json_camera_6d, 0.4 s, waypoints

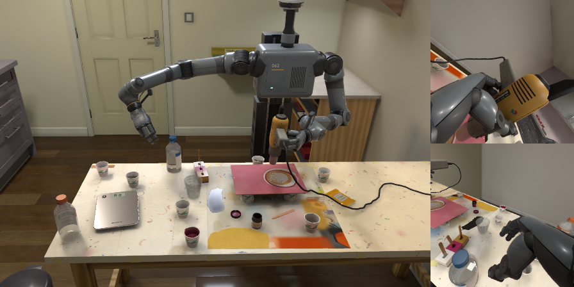R -275 -35 1536, 41 76 51, 18 47 -86, 70, tips 17 3 123, 27 90 124, 6 90 125, -13 40 66. L 261 -23 1442, -100 -7 -3, 1 -56 83, 68, tips 17 -4 124, 28 -100 125, 6 -77 125, -14 -42 57. Base. Camera 1683, 1 -88 -48
{"right": {"position": [-0.275, -0.035, 1.536], "rotation": [0.894, -0.445, -0.054, 0.184, 0.474, -0.861], "gripper": 0.070, "thumb": [0.017, 0.003, 0.123], "index": [0.027, 0.090, 0.124], "middle": [0.006, 0.090, 0.125], "ring": [-0.013, 0.040, 0.066]}, "left": {"position": [0.261, -0.023, 1.442], "rotation": [0.079, -0.827, -0.557, 0.012, -0.558, 0.830], "gripper": 0.068, "thumb": [0.017, -0.004, 0.124], "index": [0.028, -0.100, 0.125], "middle": [0.006, -0.077, 0.125], "ring": [-0.014, -0.042, 0.057]}, "base": [0.000, 0.000, 0.000]}

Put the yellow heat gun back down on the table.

{"right": {"position": [-0.274, -0.036, 1.537], "rotation": [0.896, -0.441, -0.058, 0.179, 0.477, -0.860], "gripper": 0.070, "thumb": [0.017, 0.003, 0.123], "index": [0.027, 0.090, 0.124], "middle": [0.006, 0.090, 0.125], "ring": [-0.013, 0.040, 0.066]}, "left": {"position": [0.261, -0.015, 1.426], "rotation": [0.078, -0.830, -0.552, 0.012, -0.553, 0.833], "gripper": 0.054, "thumb": [0.019, -0.033, 0.122], "index": [0.030, -0.090, 0.128], "middle": [0.006, -0.061, 0.120], "ring": [-0.013, -0.041, 0.058]}, "base": [0.000, 0.000, 0.000]}
